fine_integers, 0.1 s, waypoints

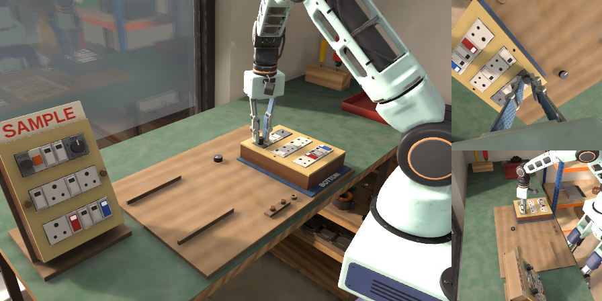R 475 -231 102, -1 0 -100, 60 80 0, 17. Base. Camera -4 668 611, 48 -73 -49, -83 -56 2
47497,-23089,10175,-9934,-29737,1,1744,0,0,0

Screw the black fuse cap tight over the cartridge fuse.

47505,-23062,10177,-10053,-29705,-59,2674,25,28,-2
